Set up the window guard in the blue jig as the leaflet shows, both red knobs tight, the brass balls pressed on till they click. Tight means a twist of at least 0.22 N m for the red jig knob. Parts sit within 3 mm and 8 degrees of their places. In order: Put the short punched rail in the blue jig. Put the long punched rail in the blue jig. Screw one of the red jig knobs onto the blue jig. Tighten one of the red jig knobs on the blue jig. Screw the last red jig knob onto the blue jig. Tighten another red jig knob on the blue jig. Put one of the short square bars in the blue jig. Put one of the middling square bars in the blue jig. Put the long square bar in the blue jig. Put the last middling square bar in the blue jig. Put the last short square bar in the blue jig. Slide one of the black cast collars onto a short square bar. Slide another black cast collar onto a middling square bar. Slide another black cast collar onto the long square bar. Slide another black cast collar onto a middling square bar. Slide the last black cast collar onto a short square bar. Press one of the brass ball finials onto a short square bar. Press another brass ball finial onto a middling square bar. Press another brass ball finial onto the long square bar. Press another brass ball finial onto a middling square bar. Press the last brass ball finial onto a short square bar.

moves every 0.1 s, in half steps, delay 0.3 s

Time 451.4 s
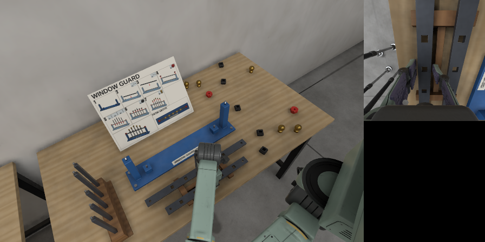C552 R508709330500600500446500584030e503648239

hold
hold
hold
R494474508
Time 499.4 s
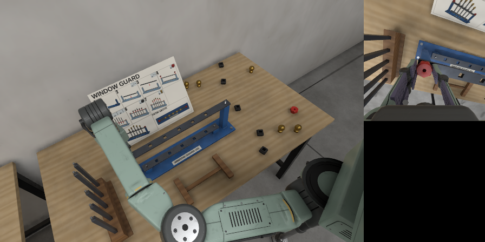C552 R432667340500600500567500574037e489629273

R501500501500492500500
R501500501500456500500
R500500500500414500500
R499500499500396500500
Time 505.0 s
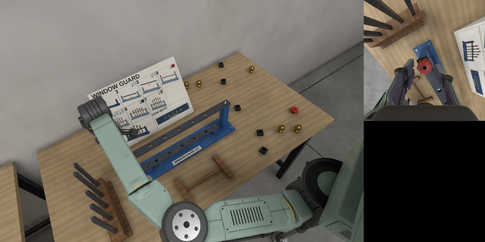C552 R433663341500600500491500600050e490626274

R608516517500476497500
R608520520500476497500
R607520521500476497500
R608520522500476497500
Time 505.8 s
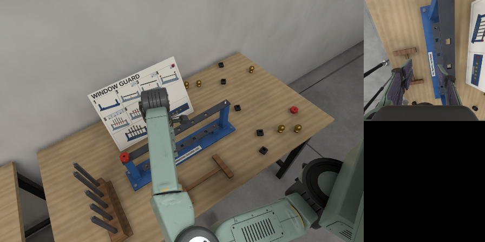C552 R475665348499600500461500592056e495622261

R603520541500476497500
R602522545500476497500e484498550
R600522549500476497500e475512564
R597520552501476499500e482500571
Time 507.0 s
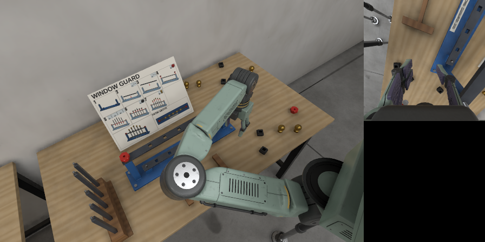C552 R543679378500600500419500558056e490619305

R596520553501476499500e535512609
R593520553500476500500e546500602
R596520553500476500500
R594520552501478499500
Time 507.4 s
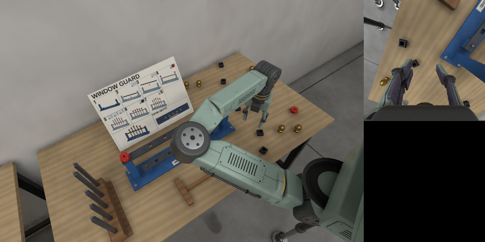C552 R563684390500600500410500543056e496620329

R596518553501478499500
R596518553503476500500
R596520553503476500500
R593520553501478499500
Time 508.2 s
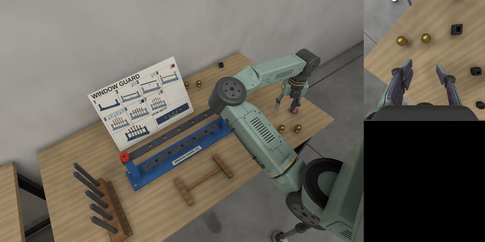C552 R604692412500600499401500510056e528620366

R540530523503488500500
R517520512
R504508504501498499500
R499500501
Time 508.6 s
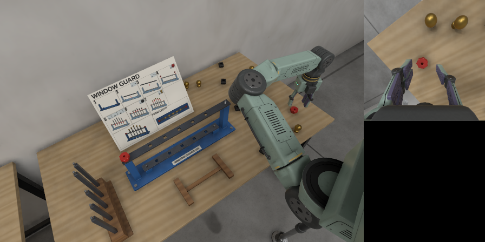C552 R619698420499600499400499497056e542624375

hold
hold
hold
R499532501
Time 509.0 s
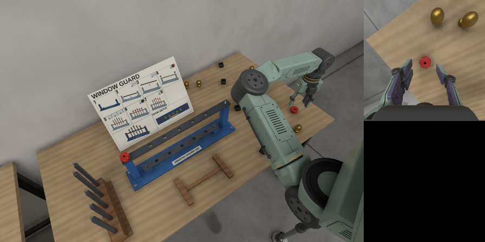C552 R619699421500600500400500496056e542625375

R497560503
R497562503
R499540501
R500520500
R500506500
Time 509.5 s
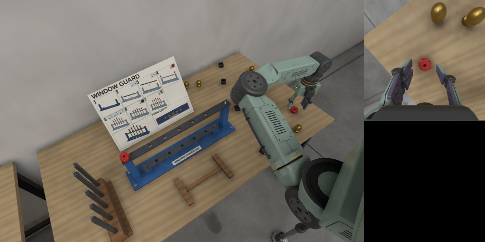C552 R619707421500600500400500496056e542630377

hold
R500500500500500500460
R500500500500500500460
R500500500500500500460
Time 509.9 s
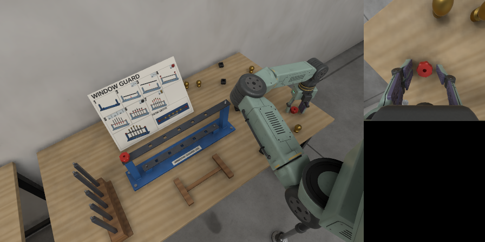C552 R619711421500600500400500496056e542631377

R500500500500500500460
R500500500500500500460
R500500500500500500465
hold
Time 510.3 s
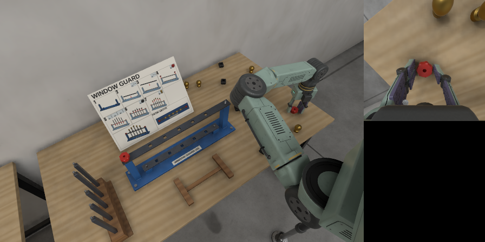C552 R619711421500600500400500496038e542631377

hold
hold
hold
R494470500
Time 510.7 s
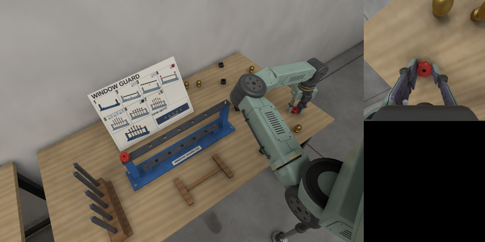C552 R619711421500600500400500496033e542631377

R483442497500496500500
R455430490500474500500
R428436485500448500500
R410442482500436500500e430460448
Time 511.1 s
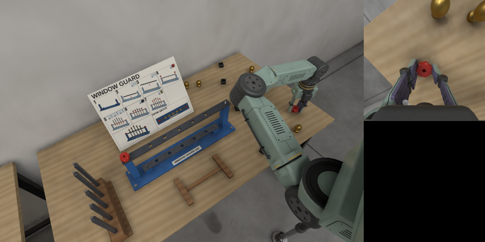C552 R617705421500600500400500495033e541627375

R405448479497434500500e423486446
R400448478497432500500e423494443
R403450481499434501500e430502445
R400448481499432501500e436492440
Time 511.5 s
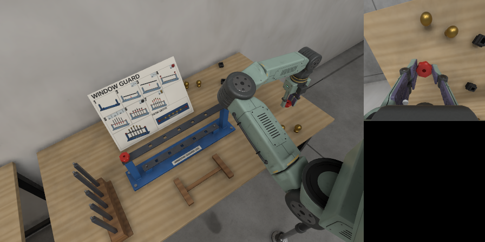C552 R599692417501600501412501453033e526620365

R402450479499432501500e440496438
R402450479499432501500e446498439
R402450479499434501500e453490435
R403450481499434501500
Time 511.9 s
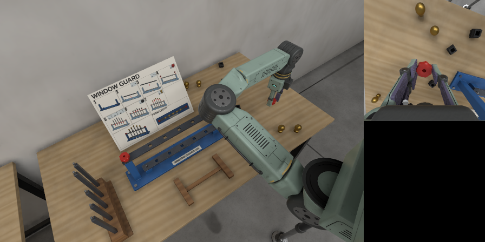C552 R578681413500600501445501417033e511619351

R403448481499432501500e464484435
R403448481500432500500e466498439
R403452481499434499500e473490438
R402452479497434500500e481478438
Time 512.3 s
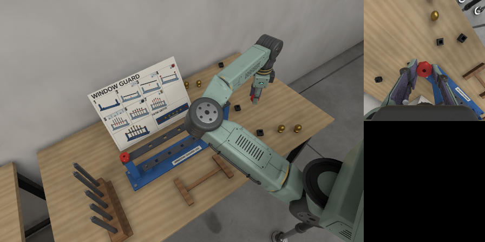C552 R557670408500600500492500400033e502616337

R407458480499438501500e488474443
R430484486499452501500e490486457
R451508491500466500500
R479512498500484500500
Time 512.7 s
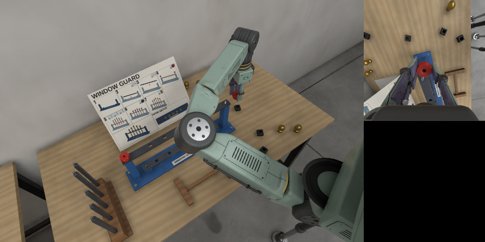C552 R539661405501600500534500406033e498614327

R493506498
R500500500500500503500
hold
hold
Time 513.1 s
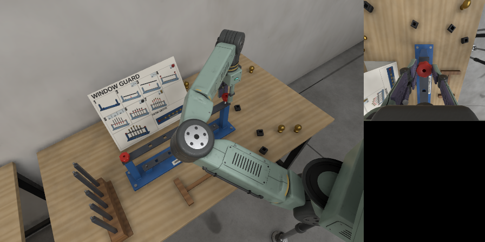C552 R530661403501600500554500416033e496613320

R501506501
R501514501
R500516500
R500514500
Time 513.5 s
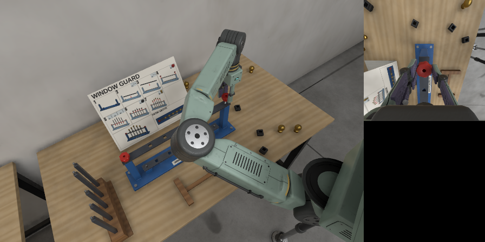C552 R530661403500600500554500416033e496612320

R500514500
R500516500
R501514501
hold
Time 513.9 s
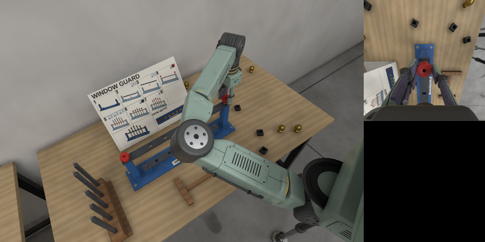C552 R530664403499600500554500416033e496613320

hold
R501504501500544500500
R501504501500588500500
R501504501500604500500
R501504501500606500500e490540512
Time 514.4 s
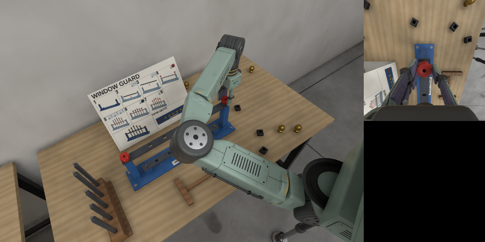C552 R530666403499600500551500414033e495615320

R503504503500608500500
R503504503499610499500
R503504503499606499500e500506506
R503504503500608500500
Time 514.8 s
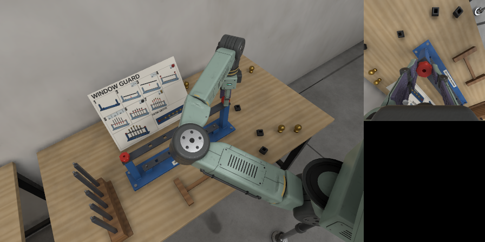C552 R530666403499600500477500403033e493622322

R503504503500608500500e499506501
R503504503500610500500e503492500
R504504502500608500500
R504504502499606501500e498510504
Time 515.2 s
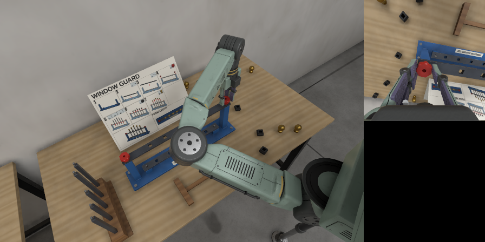C552 R530666403499600500415500448033e493624323

R504504502499606501500e503496503
R504504502500608500500
R504504502500606500500e501498501
R504504502500610500500e501492499
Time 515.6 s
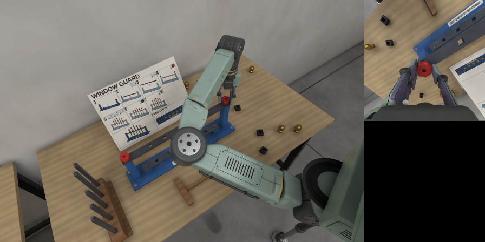C552 R530666403500600500403499525033e493623323

R504504502500608500500
R504504502499608501500e500504503
R504504502500606500500e501498501
R503504500500610500500
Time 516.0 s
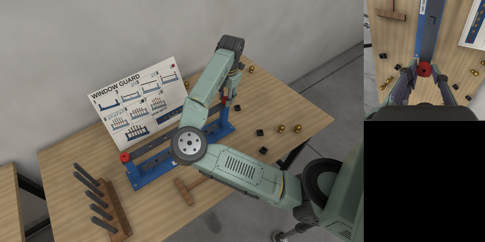C552 R530666403500600500441500581033e493623322

R503504500500610500500e501496501
R503504500499606499500
R503504500499606499500e500504503
R503502500499608501500e503492500
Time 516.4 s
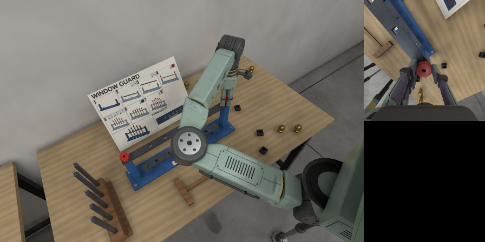C552 R530666403499600500526500596033e493623323

R503502500499610501500
R503502500499608501500
R503502500499608501500
R501502501499600501500
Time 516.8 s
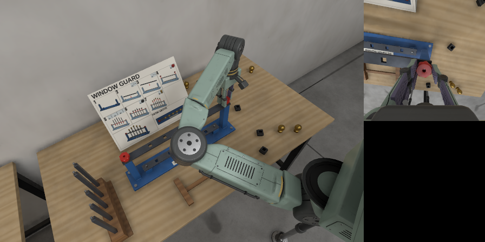C552 R530666403499600501587500550033e493624323

R501502501500562500500
R501502501500522500500
hold
hold
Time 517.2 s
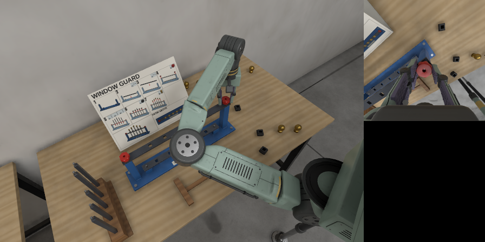C552 R530666403500600500599500484033e492628324

R501502501500500500514
hold
hold
hold
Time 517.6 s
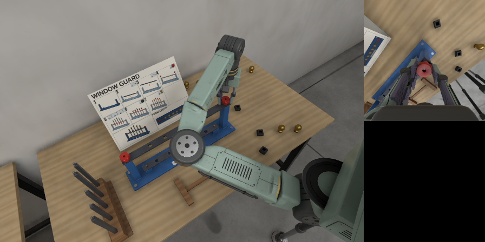C552 R530666403500600500597500475033e492629324

R500500500500498500500
R499500499500486500500
R497500497500466500500
R497500497500434500500
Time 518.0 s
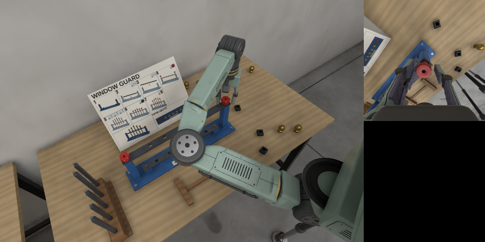C552 R530666403500600500597500474047e492629325

R499500499500408500500e505470490
R500500500500396500500
R500500500500394500500
R500500500501392499500
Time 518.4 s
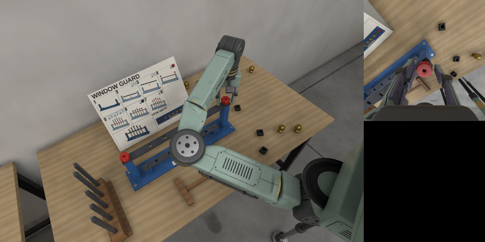C552 R530666403499600500600500501047e492627324

R500498500501392499500
R500498500500394500500
R500500500500392500500
R500500500501394499500e503488494
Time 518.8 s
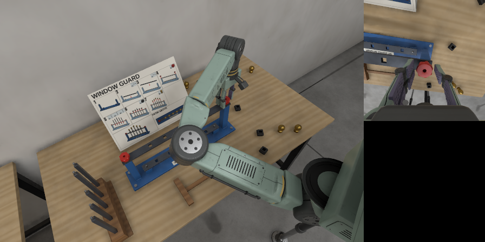C552 R530666403500600500562500579047e494619321

R500500500501392499500e502494496
R500500500500394500500e500500500
R500500500500394500500e501498501
R501500501500394500500e501496499
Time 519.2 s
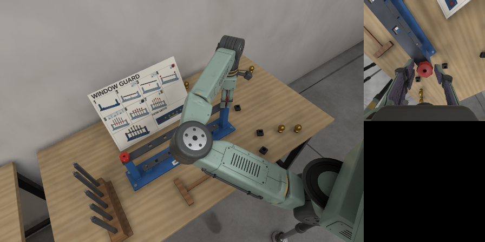C552 R530666403500600500496500600047e495615320

R500500500500392500500e499504501
R500500500500394500500
R500502500500394500500e499504501
R500500500501392501500e500502500
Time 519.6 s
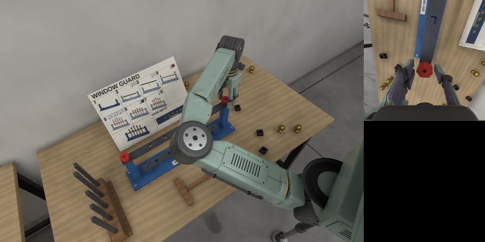C552 R530666403500600500426500567047e495614320

R500500500500392500500e496510501
R500498500500394500500e500502503
R500500500500396500500e500502500
R500500500500394500500e499500496
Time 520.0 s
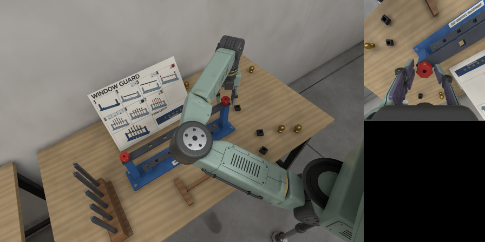C552 R530666403500600500400500493047e495615320

R500500500500390500500e500496497
R500500500500394500500e499502501
R500500500500394500500
R500502500500394500500e500504503
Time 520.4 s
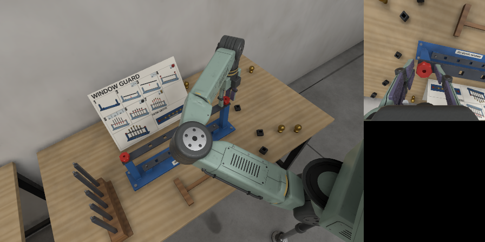C552 R530666403500600500436500423047e495615320

R500500500501394501500e499506501
R500500500500392500500
R500498500500400500500
R500500500500438500500
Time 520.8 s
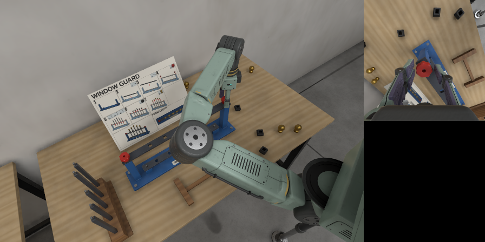C552 R530666403500600500511500401047e495615320

hold
hold
R500498500500500500460
R500498500500500500460
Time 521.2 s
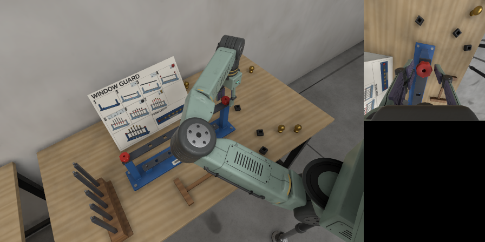C552 R530666403500600500571500429047e497610319

R500500500500500500460
R500500500500500500460
hold
hold
